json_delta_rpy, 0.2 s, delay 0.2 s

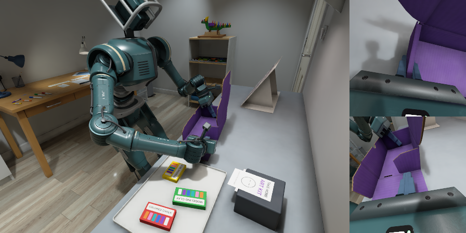R 481 -145 814, 0 94 -35, 100 0 0, 0. L 453 106 814, 50 1 -86, 1 -100 0, 9. Base. Camera 640 -808 1278, -38 80 -46, 91 41 -3

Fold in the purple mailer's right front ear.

{"right": {"position": {"x": -37.1, "y": -22.7, "z": 1.5}, "rotation": {"roll": -1.5, "pitch": 0.0, "yaw": 0.0}}, "left": {"grip": 0.00}}
